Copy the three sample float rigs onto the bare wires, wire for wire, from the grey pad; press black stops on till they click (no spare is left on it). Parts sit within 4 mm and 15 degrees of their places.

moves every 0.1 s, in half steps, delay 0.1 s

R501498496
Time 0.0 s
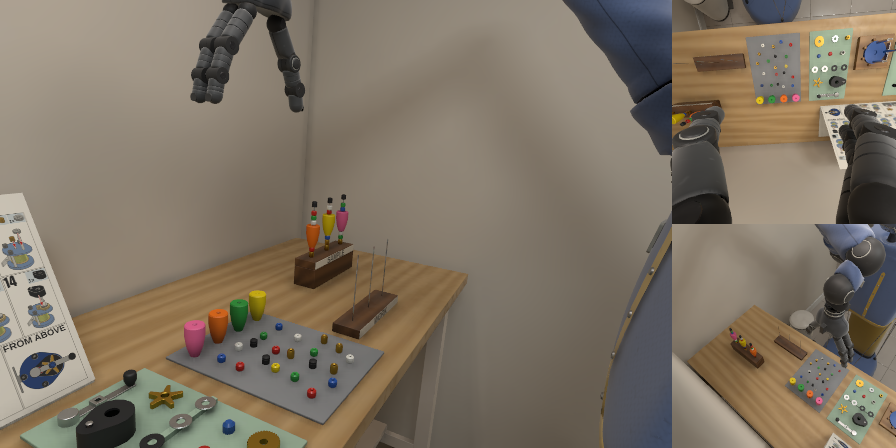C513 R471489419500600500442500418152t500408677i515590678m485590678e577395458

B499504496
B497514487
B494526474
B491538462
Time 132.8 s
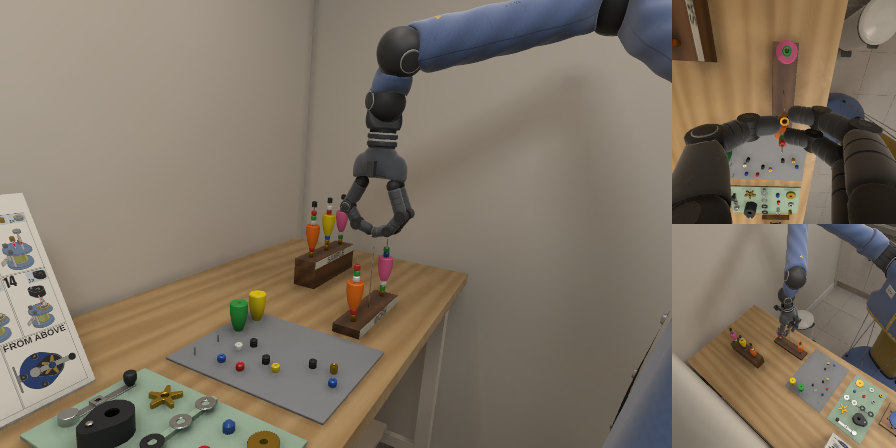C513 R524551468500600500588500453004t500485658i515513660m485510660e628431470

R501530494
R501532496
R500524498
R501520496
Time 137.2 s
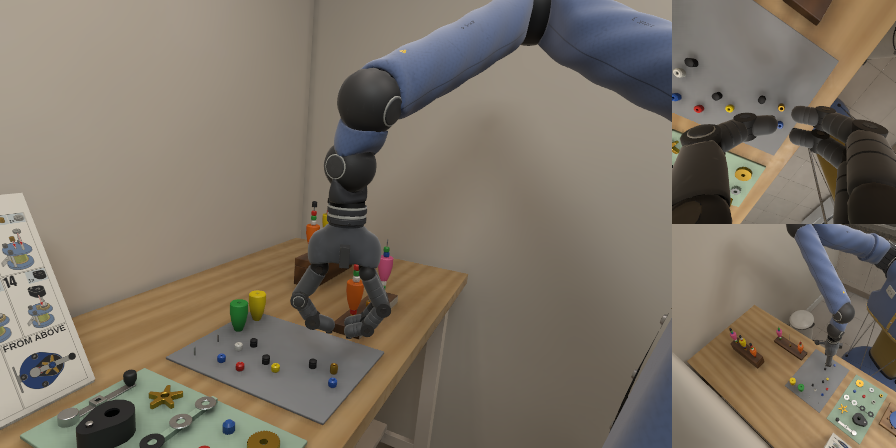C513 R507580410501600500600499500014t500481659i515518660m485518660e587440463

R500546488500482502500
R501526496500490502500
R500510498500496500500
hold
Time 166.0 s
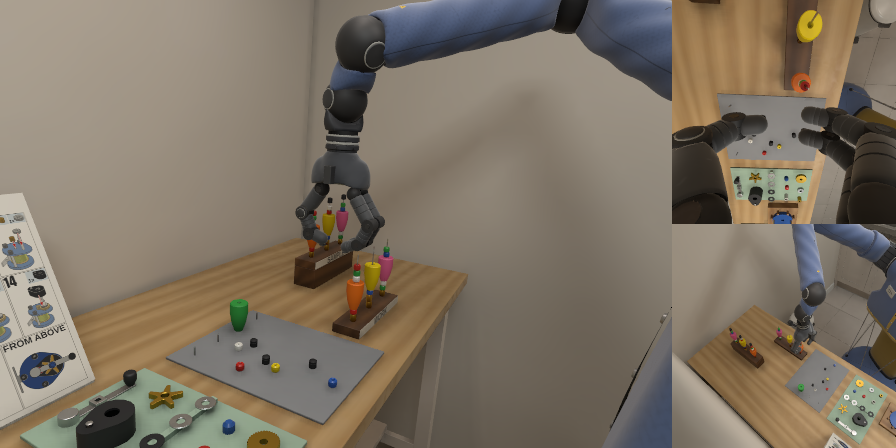C513 R503553444500600500588500453038t500469658i515529660m485529660e606433466

R433520423e420516479
R433524423e421522477
R433526425
R437530427
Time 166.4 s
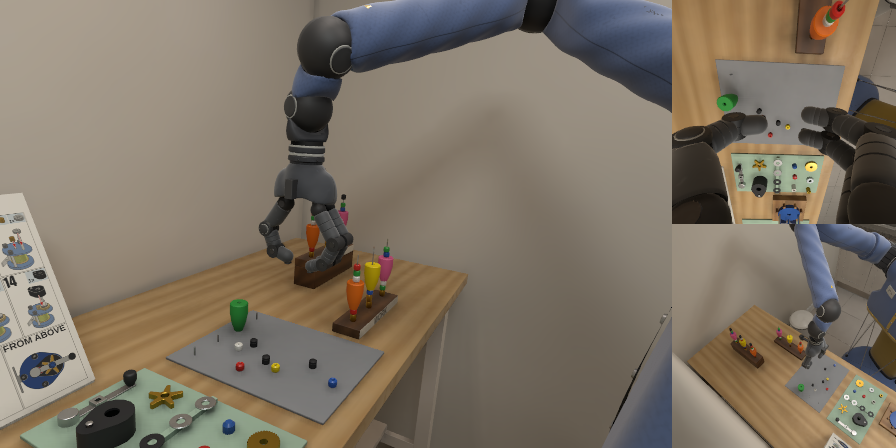C513 R488559428500600500588500453038t500469658i515529660m485529660e588435461

R439532427
R439538427
R442544432e424534470
R454552444e433536473
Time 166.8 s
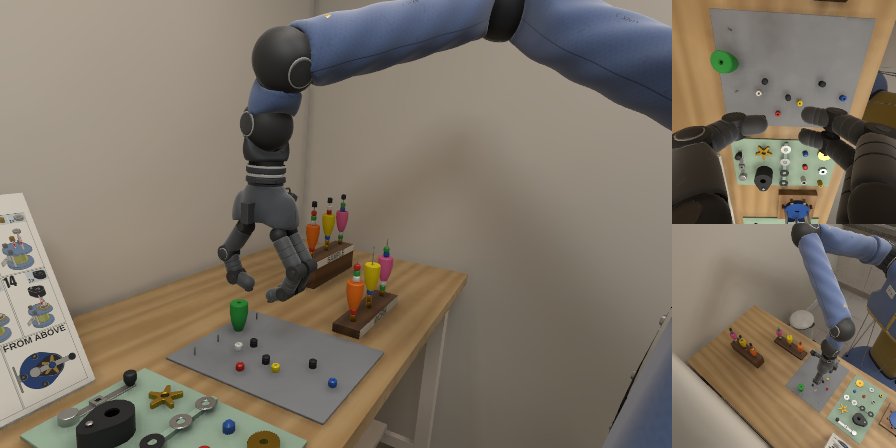C513 R475567413501600500588499453038t500469658i515529660m485529660e570441454

R466552460
R481544477
R493530491
R501514496
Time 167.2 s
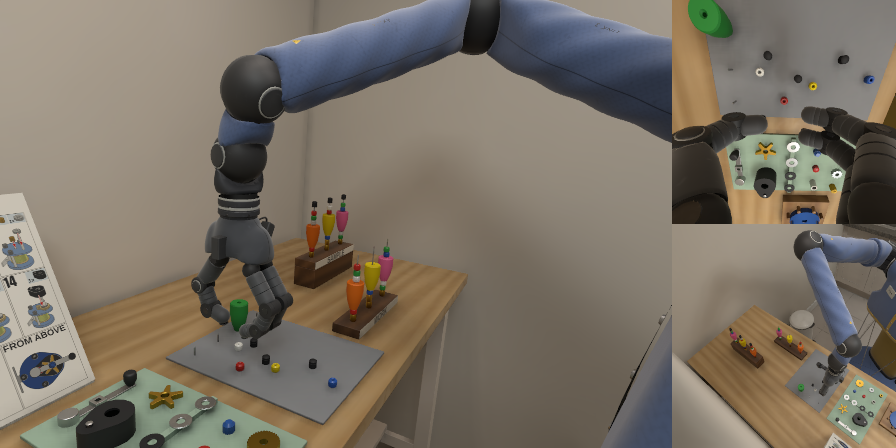C513 R468577406500600500588500453038t500469658i515529660m485529660e559448450

hold
hold
hold
R500508498t500505500i500496500m500496500
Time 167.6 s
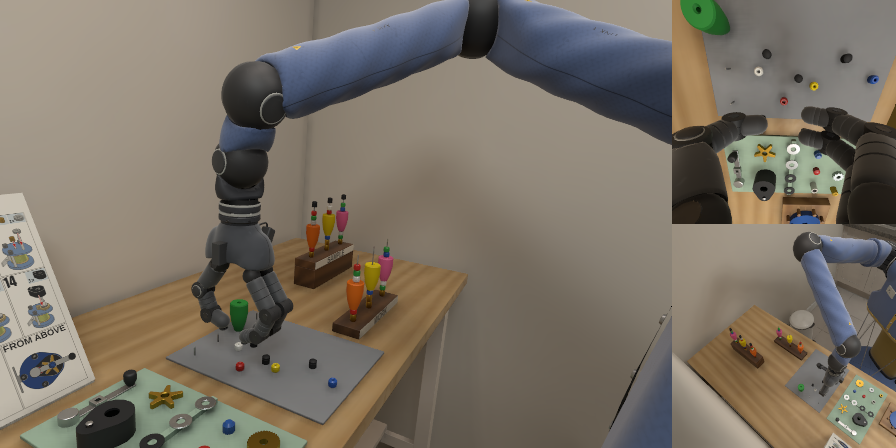C513 R468579406500600500588500453038t500469658i515529660m485529660e558450450

R500518500t500513500i500488500m500488500
R500524500t500508500i500492500m500492500
R498526498t500500499i500500499m500500499
R501528496t500498500i500497500m500497500
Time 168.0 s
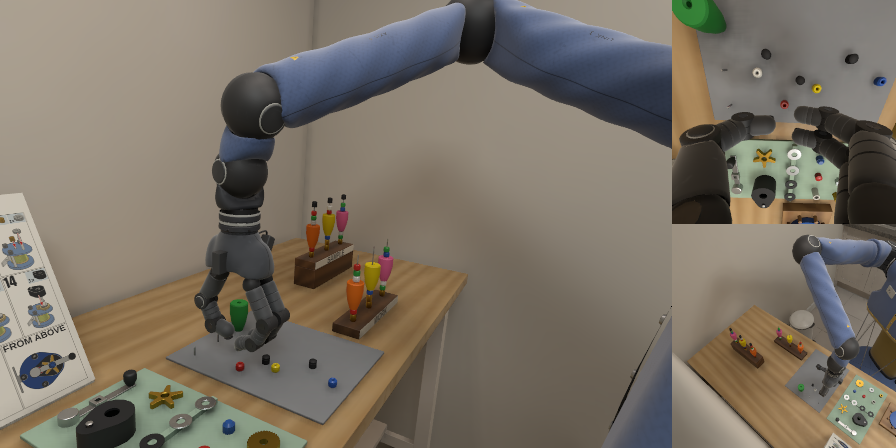C513 R468583406500600500588500453020t500478658i515521660m485521660e557452451

R501530496t500501500i500496500m500496500
R500528498t500503500
R500528498t500505500
R500528498t500501500
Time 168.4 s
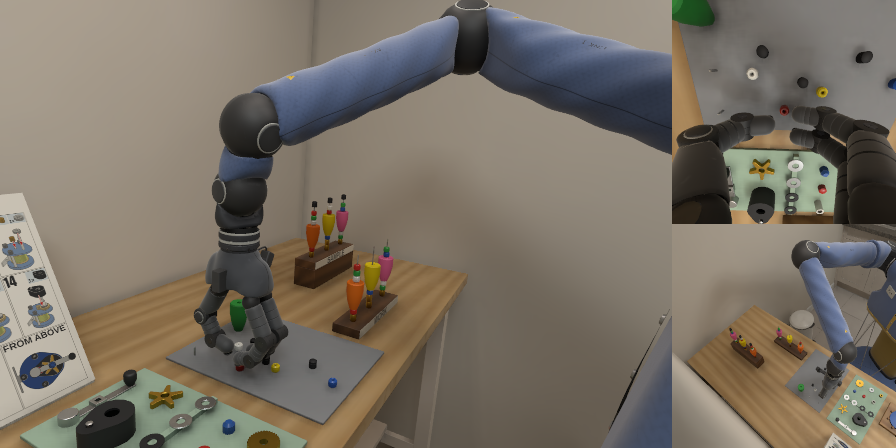C513 R468590406500600500588500453017t500478658i515518660m485518660e556457452

R498526498t500502500m500499500
R498518498t500500499i500499500e490510496
R501512496t500501500m500498500
R501506496m500499500
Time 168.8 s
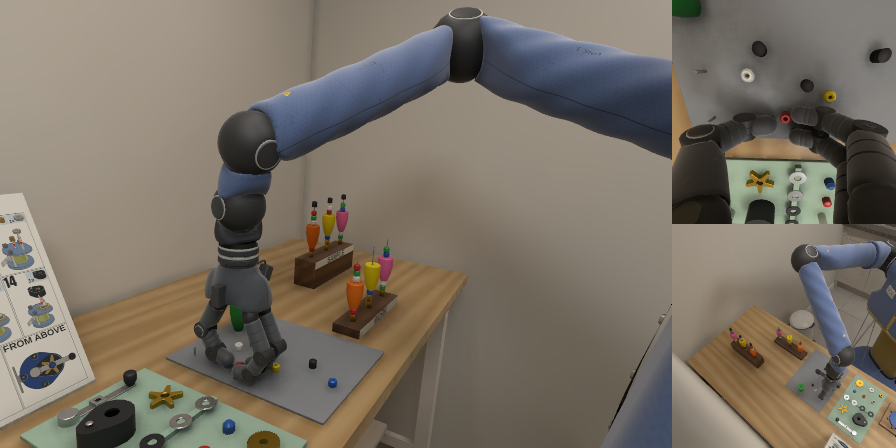C513 R468595407500600500588500453014t500480658i515517660m485517660e554460452

Rt500501500
R500498498t500501500m500501500
hold
Rt500504500i500497500m500496500
Ri500496500
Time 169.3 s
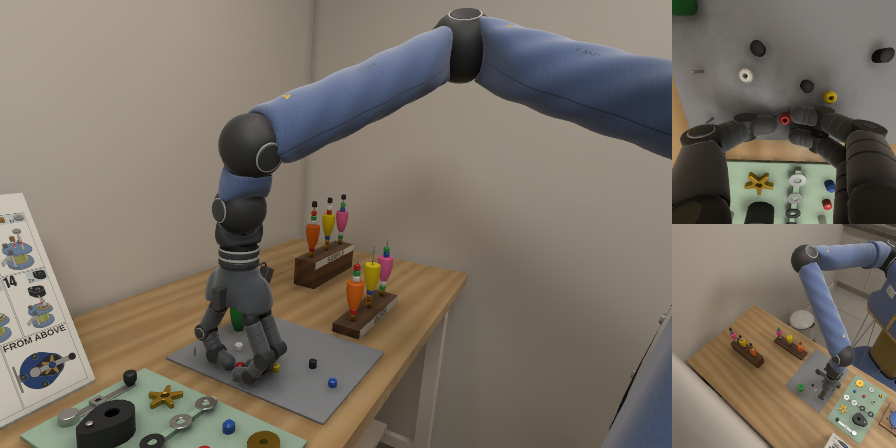C513 R468596406500600500588500453012t500482658i515517660m485517660e554460452

Rt500504500i500496500m500495500
Rt500499500i500500501m500495500
Ri500501500m500495500
Rm500495500
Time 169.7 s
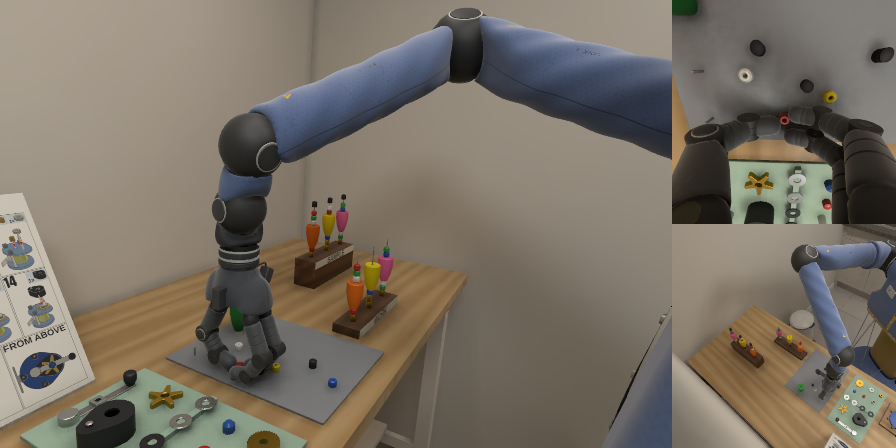C513 R468595406500600500588500453006t500484658i515514660m485510660e554460452

Rt500501500i500499500m500501500
R500488498
R500476498
R502456500t500501500m500501500
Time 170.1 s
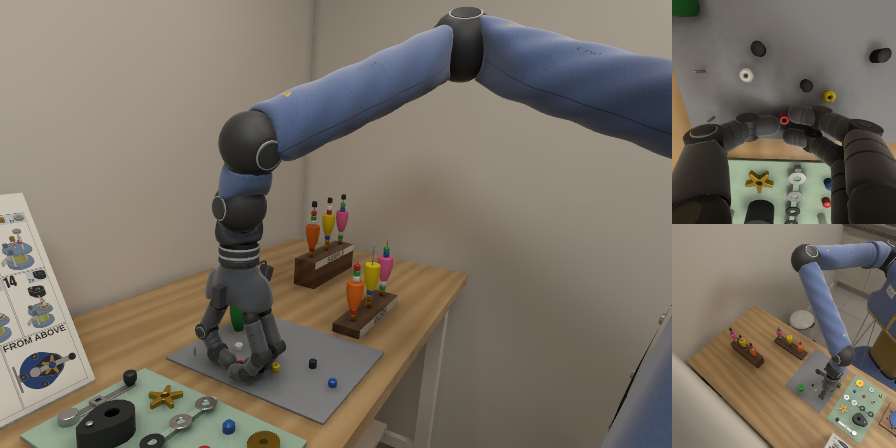C513 R468594406500600500588500453005t500484658i515514660m485510660e554460452

R507438505
R519420519
R533414534
R545418548e566444519
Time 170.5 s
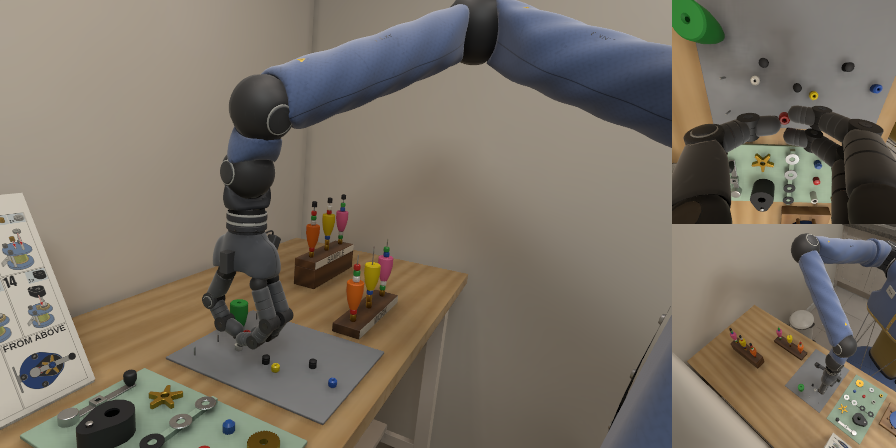C513 R471580409499600500588501453005t500484658i515514660m485510660e560452453

R553426559
R559434564
R562442567
R562450569
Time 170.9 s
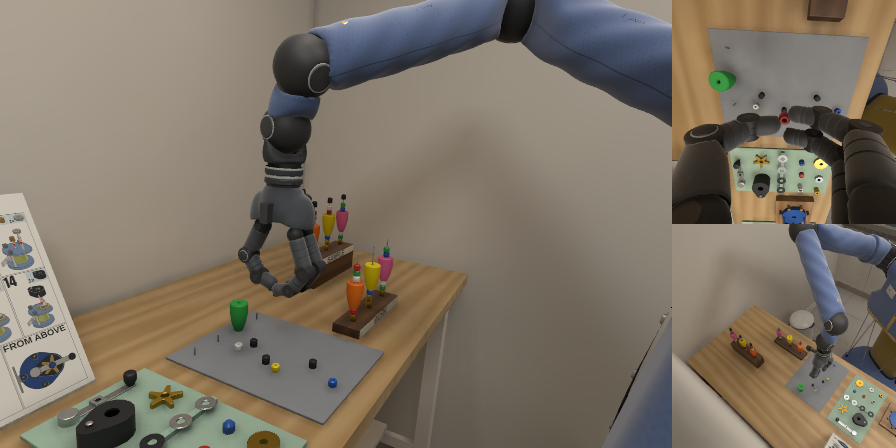C513 R483565423499600500588501453005t500484658i515514660m485510660e577441458

R564454571e579474523
R567458573e582474519
R567462573e582478519
R569466574
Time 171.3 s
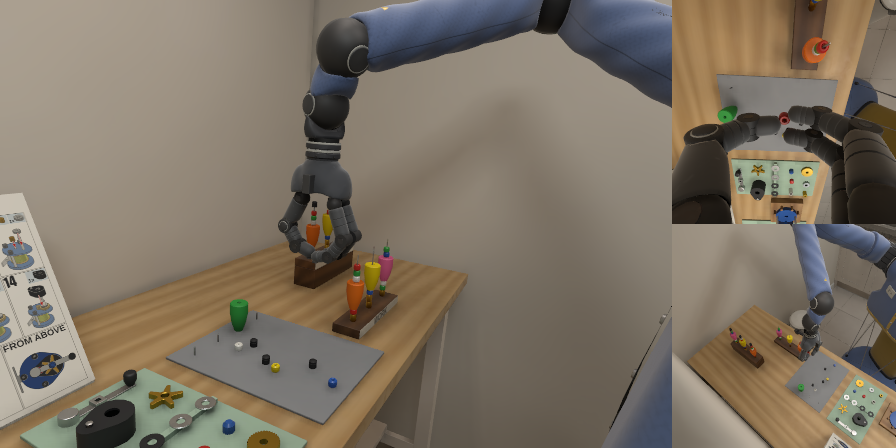C513 R498555439499600500588501453005t500484658i515514660m485510660e596434464

R569470574
R569474574
R569478574i500498499e575494512
R566486571e567496509
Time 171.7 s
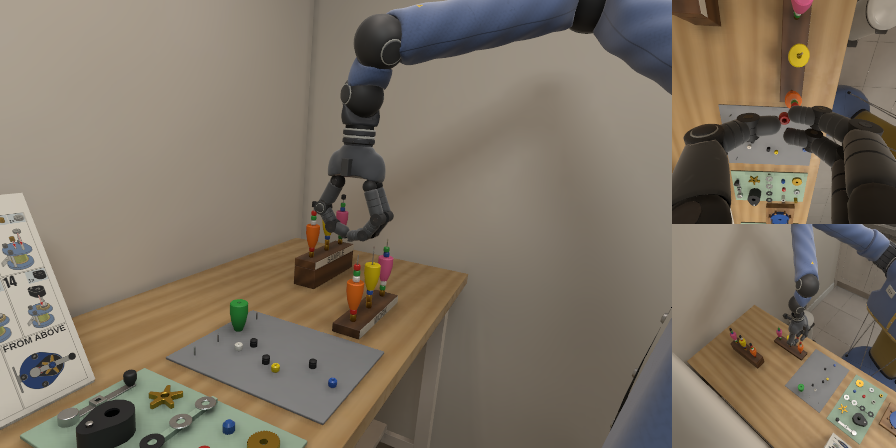C513 R513550456499600500588501453005t500484658i515514660m485510660e616432468

R557492562e557502509
R536506538i500499500
R518516517
hold
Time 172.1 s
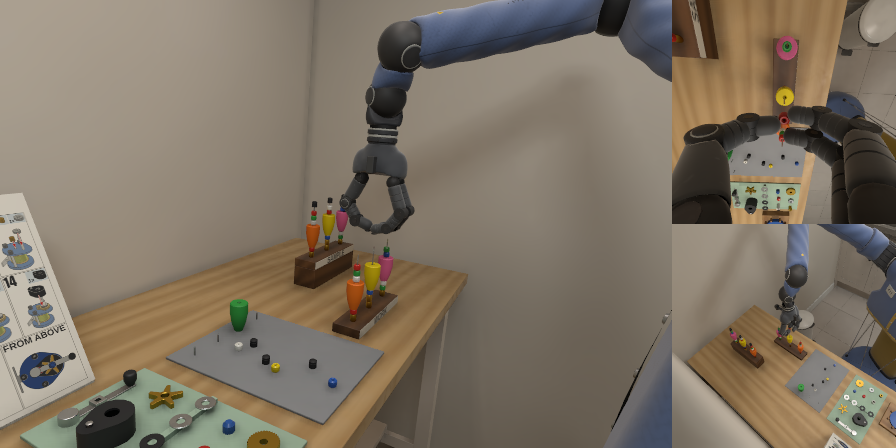C513 R524550467499600499588500453005t500484658i515514660m485510660e629432470

R500502498
hold
hold
R498514498
